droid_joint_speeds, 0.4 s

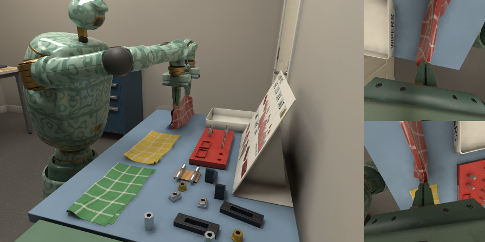R joints 117 2 -92 76 -115 112 -53, 534 42 125, 0 -1 -100, 100 0 0, 2. L joints 114 48 -88 103 137 -117 5, 532 230 124, 0 -1 -100, -100 0 0, 2. Torso joints 187. Base. Camera 844 -935 430, -26 90 -36, 96 28 2

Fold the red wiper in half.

[0.08, -0.12, -0.06, -0.39, 0.06, 0.05, -0.30, 0.98, 0.06, -0.15, 0.00, -0.31, 0.07, -0.11, -0.10, 0.98, 0.000, 0.000, 0.000, 0.000]
